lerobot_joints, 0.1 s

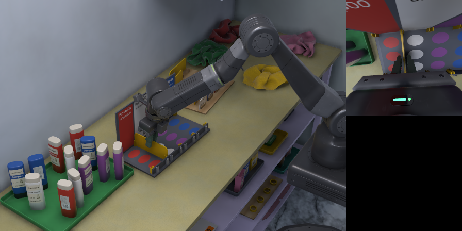R joints -41 52 69 -8 53 49, 592 341 60, 17 -1 -99, -5 -100 0, 14. Torso joints 433. Base. Camera -291 1509 1212, 46 -68 -58, -83 -56 0
{"j1.pos": -40.9, "j2.pos": 51.8, "j3.pos": 68.7, "j4.pos": -8.5, "j5.pos": 52.7, "j6.pos": 48.7, "grip.pos": 13, "t1.pos": 433.2, "forward.pos": 0.0, "left.pos": 0.0, "turn_left.pos": 0.0}

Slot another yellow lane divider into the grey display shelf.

{"j1.pos": -40.8, "j2.pos": 50.4, "j3.pos": 68.1, "j4.pos": -8.3, "j5.pos": 54.6, "j6.pos": 48.6, "grip.pos": 13, "t1.pos": 433.3, "forward.pos": 0.0, "left.pos": 0.1, "turn_left.pos": 0.0}
